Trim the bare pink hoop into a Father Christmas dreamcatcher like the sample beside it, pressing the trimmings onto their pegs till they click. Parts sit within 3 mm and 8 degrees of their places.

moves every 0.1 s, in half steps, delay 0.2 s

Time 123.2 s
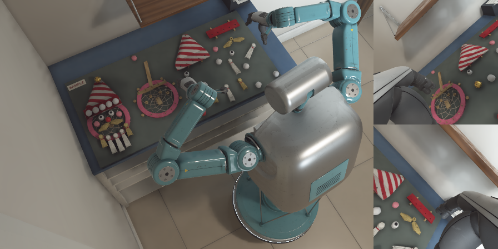C567 R564831495500600500447500585096t515488623i521606624m504606625e645803494 L495823417500600500553500415096t515512623i521394624m504394625e471808342

hold
R501494498 L501494498
R501482498e493506501 L501482498e496496509
R502466496502500501500e488502501 L502468496502500501500e496488514
R502454496e489492495 L503456497e499476513
R501446498e488482492 L502446496e502468516
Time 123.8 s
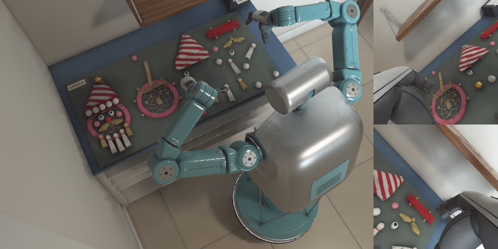C567 R564828495500600500447500585096t515488623i521606624m504606625e644803494 L495820417500600500553500415096t515512623i521394624m504394625e471808343

R500450500e489480491 L500450500e502468514
R500456500e493478490 L500456500e502468510
R500458500e497472488 L500458500e505466504
R500456500e497470488 L500456500e505464504
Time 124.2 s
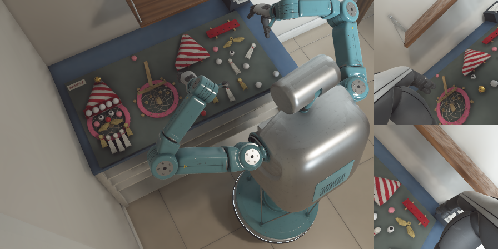C567 R564817495500600501447499585096t515488623i521606624m504606625e642800493 L495810416500600501553501415096t515512623i521394624m504394625e471802346

R499456502e495472487 L499456502e507464505
R499454502e494472489 L499454502e503462508
R500458500e494474489 L499458502e506466507
R499462502e494478489 L499462502e505472509
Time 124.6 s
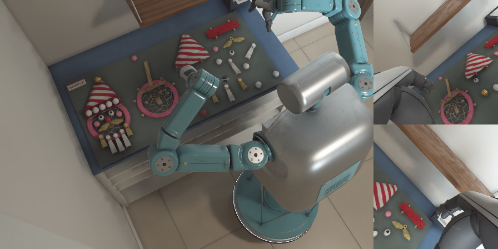C567 R564808495500600501447499585096t515488623i521606624m504606625e641794490 L495800416500600501553501415096t515512623i521394624m504394625e472795347

R498466504e491480490 L498464504e505474509
R497474503e491488491 L499472502e506480507
R499488502498500499500e490502493 L497486501498500499500e501492507
R499498502e491508496 L498498504e500502509
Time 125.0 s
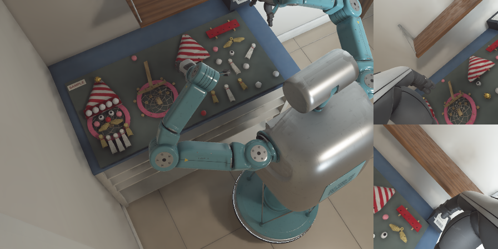C567 R564800495500600501447499585096t515488623i521606624m504606625e639789488 L495792417500600501553501415096t515512623i521394624m504394625e473788349

hold
L500500500
hold
hold
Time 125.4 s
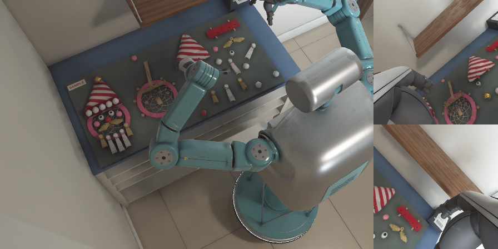C567 R564799496500600500447500585096t515488623i521606624m504606625e637790487 L495792417500600500553500415096t515512623i521394624m504394625e473788350

hold
R500502500500498500500
R504510502498496499500
R507520503494492499500
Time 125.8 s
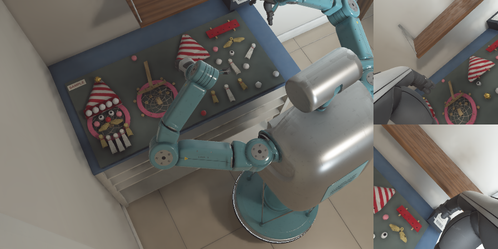C567 R564799495500600500447500585096t515488623i521606624m504606625e637790487 L495791417500600500553500415096t515512623i521394624m504394625e473788350

R511532505491488500500e515534505
R515542506488484501500e522546505
R519550506487480501500e524554504
R524556506484478502500e532560501
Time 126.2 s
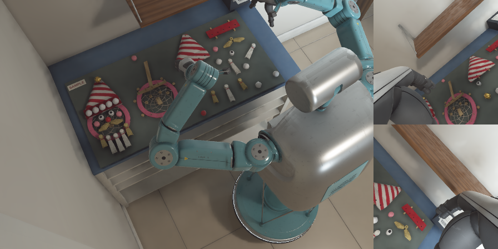C567 R565804496500600495441504581096t515488623i521606624m504606625e640793488 L495791417500600500553500415096t515512623i521394624m504394625e473788350

R530564507484476502500e540566498
R535570505485474504500e551568494
R542574503486474507500e558572488
R549574504488474508500e564572480
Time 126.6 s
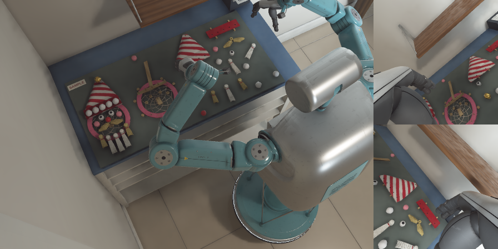C567 R571817497501599484429511569096t515488623i521606624m504606625e646806488 L495791417500600500553500415096t515512623i521394624m504394625e473788350

R556576503490474509500e569570474
R561574501493476510500e574564467
R566574499496478509500e578558462
R570568496500478509500e580546457
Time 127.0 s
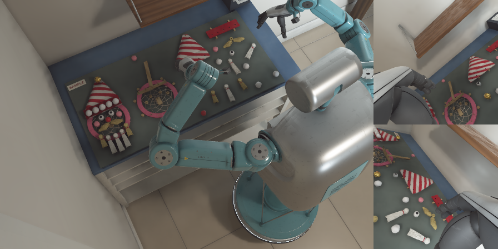C567 R580830497499597477417512555096t515488623i521606624m504606625e660821484 L495791417500600500553500415096t515512623i521394624m504394625e473788350

R570564494503478508500e579536454
R571558492507478505500e578526452
R570552490509478504500e574516452
R567544486512480503500e571506453
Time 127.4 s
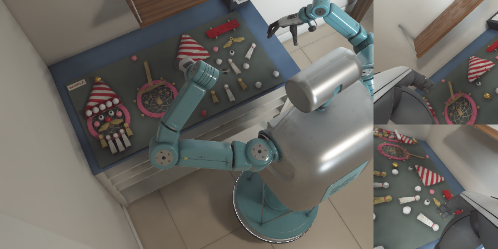C567 R596846496496597477408505539096t515488623i521606624m504606625e677831475 L495791417500600500553500415096t515512623i521394624m504394625e473788350

R563538486512480503500e566496455
R557532486513480501500e559488461
R550526485513480499500
R544520485512480497500
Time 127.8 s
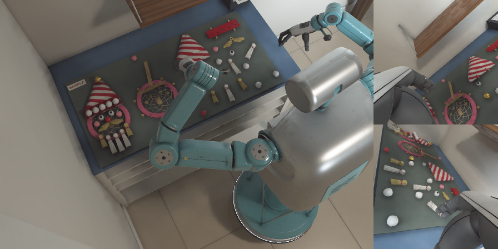C567 R610855494496599485403500525096t515488623i521606624m504606625e692833465 L495791417500600500553500415096t515512623i521394624m504394625e473788350

R537516486512480497500
R531512485512482499500
R525510487509486500500e528476482
R519506491507488499500e523476488
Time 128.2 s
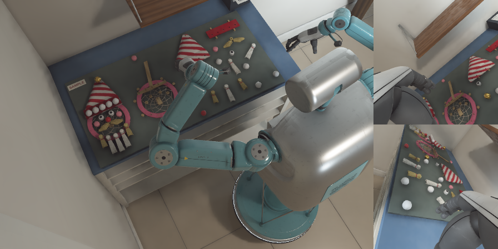C567 R619859491499600494401500511096t515488623i521606624m504606625e702829459 L495791417500600500553500415096t515512623i521394624m504394625e473788350

R512504492507490499500e514482493
R507504494505492498500e509490495
R505502498e505494498
R503500499
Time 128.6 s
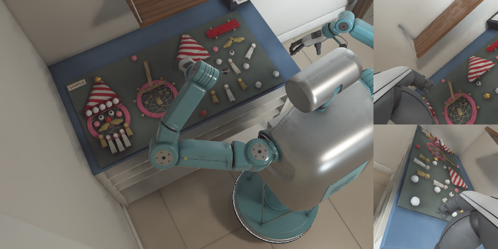C567 R622861489500600500400500502096t515488623i521606624m504606625e706825456 L495791417500600500553500415096t515512623i521394624m504394625e473788350

hold
hold
L500502500
L503520497500506500500e500502476
L507542494500512500500e501506454
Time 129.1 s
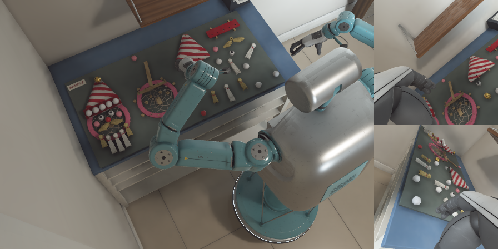C567 R623861489500600500400500501096t515488623i521606624m504606625e707824456 L495791417500600500553500415096t515512623i521394624m504394625e473788350

L510566491500520500500
L511586490500524500500
L511596490500526500500
L514598489500528500500
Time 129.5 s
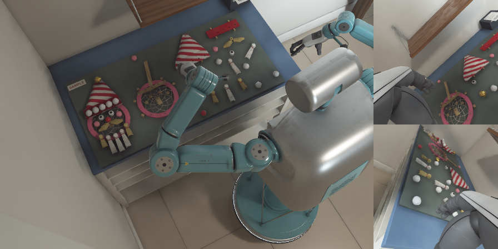C567 R623861489500600500400500501096t515488623i521606624m504606625e707824456 L496799416500600500546500411096t515512623i521394624m504394625e473790343

L515598487500528500500
L514600489501528498500
L514600489501528498500
L514598489500528500500
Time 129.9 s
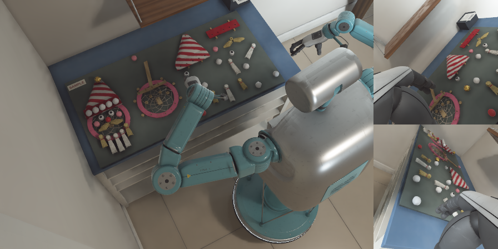C567 R623861489500600500400500501096t515488623i521606624m504606625e707824456 L499820414499600500528500404096t515512623i521394624m504394625e475797329

L514598489502528501500
L514598489502528501500
L514596489501528498500
L513588490500526500500
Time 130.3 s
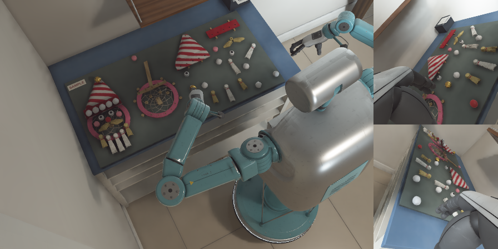C567 R623861489500600500400500501096t515488623i521606624m504606625e707824456 L501841411499600500507500400096t515512623i521394624m504394625e479799319

L510570491500520500500
L507548494500514500500
L503524497
hold
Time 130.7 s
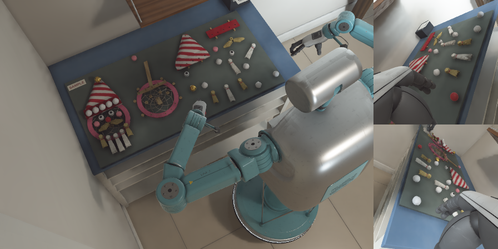C567 R623861489500600500400500501096t515488623i521606624m504606625e707824456 L504859409500600500489500401096t515512623i521394624m504394625e480800317

L500500500
hold
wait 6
Le503502499
Le503504499
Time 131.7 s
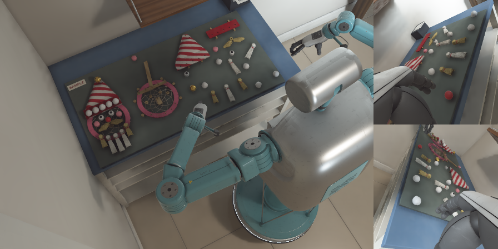C567 R623861489500600500400500501096t515488623i521606624m504606625e707824456 L505862409500600500486500401096t515512623i521394624m504394625e480801317

Le503506499
Le503506497
Le503512499
Le504524495
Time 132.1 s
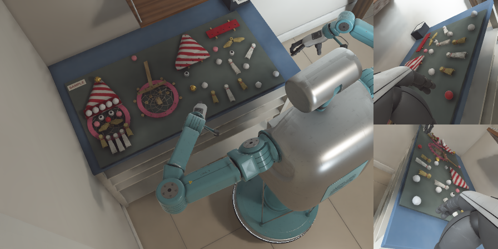C567 R623861489500600500400500501096t515488623i521606624m504606625e707824456 L505862409500600500486500401096t515512623i521394624m504394625e480802317

Le505528493
Le507532494
L499498502e509542495
Le514560498
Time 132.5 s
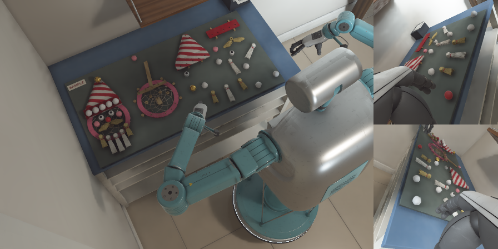C567 R623861489500600500400500501096t515488623i521606624m504606625e707824456 L505862409500600500486500401096t515512623i521394624m504394625e481806316

Le521576496
Le529586500
Le534592506
Le537592514
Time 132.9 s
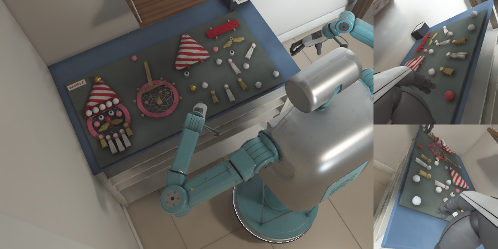C567 R623861489500600500400500501096t515488623i521606624m504606625e707824456 L505862409500600500486500401096t515512623i521394624m504394625e484817315

Le533574515
L500500500
hold
hold
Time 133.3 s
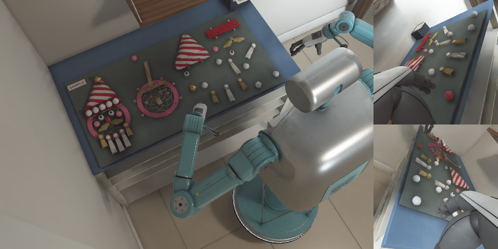C567 R623861489500600500400500501096t515488623i521606624m504606625e707824456 L505862409500600500486500401096t515512623i521394624m504394625e491835317

B501501502
B507508511
B516520525
B525532540
